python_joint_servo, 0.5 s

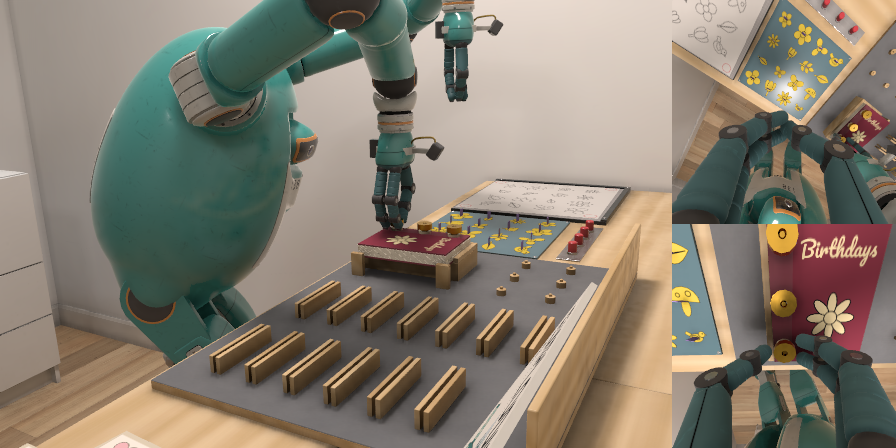R joints -49 137 69 135 99 -66 -162, 326 -205 86, -1 -1 -100, -50 -86 1, 26, tips 0 -22 145, 12 21 146, -12 21 147. L joints 122 35 -60 84 -78 108 -11, 468 -18 276, 0 0 -100, -1 -100 0, 0, tips 0 5 144, 12 -4 147, -12 -4 147. Torso joints 419. Base. Camera 208 -1293 375, 1 97 -26, 100 -2 -5
right.servo_j([-0.847, 2.389, 1.209, 2.350, 1.726, -1.156, -2.836])
right.gripper.move(0.026)
right.move_thumb(0.000, -0.022, 0.145)
right.move_index(0.012, 0.021, 0.146)
right.move_middle(-0.012, 0.021, 0.147)
left.servo_j([2.125, 0.610, -1.044, 1.464, -1.369, 1.893, -0.200])
left.gripper.move(0.000)
left.move_thumb(0.000, 0.005, 0.144)
left.move_index(0.012, -0.004, 0.147)
left.move_middle(-0.012, -0.004, 0.147)
torso.move(0.419)
base.move(0.000, 0.000, 0.000)

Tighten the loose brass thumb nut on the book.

right.servo_j([-0.847, 2.393, 1.207, 2.352, 1.722, -1.153, -2.858])
right.gripper.move(0.017)
right.move_thumb(0.000, -0.017, 0.145)
right.move_index(0.012, 0.017, 0.146)
right.move_middle(-0.012, 0.015, 0.147)
left.move_thumb(0.000, 0.003, 0.144)
left.move_index(0.012, -0.001, 0.145)
left.move_middle(-0.012, -0.001, 0.146)
